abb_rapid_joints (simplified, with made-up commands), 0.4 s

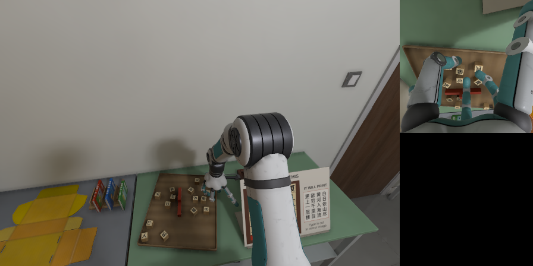R joints 2 34 108 -1 37 -116, 572 -16 102, 1 -1 -100, -42 91 -1, 40, tips 0 -28 146, 112 -37 130, 16 23 147, -16 23 146, -113 -37 129. Torso joints 693. Base. Camera 29 169 876, 80 -16 -58, -20 -98 0
MoveAbsJ [1.6,34.1,108.2,-1.0,37.1,-115.6], v10, fine, tool0;
g_MoveTo 39.7;
Set_thumb [0.0,-28.1,146.4];
Set_index [112.0,-36.5,130.0];
Set_middle [16.2,22.6,146.6];
Set_ring [-16.0,22.6,146.3];
Set_little [-113.0,-37.0,128.9];
Set_torso [693.5];
Set_base [0.0,0.0,0.0];

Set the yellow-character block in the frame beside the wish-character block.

MoveAbsJ [-8.9,35.6,109.9,0.0,34.1,-113.4], v300, fine, tool0;
Set_thumb [0.0,-28.6,146.2];
Set_index [113.0,-36.8,129.4];
Set_middle [16.2,23.0,146.6];
Set_ring [-15.7,22.0,145.9];
Set_little [-113.3,-37.2,128.7];
Set_base [0.1,0.0,0.0];
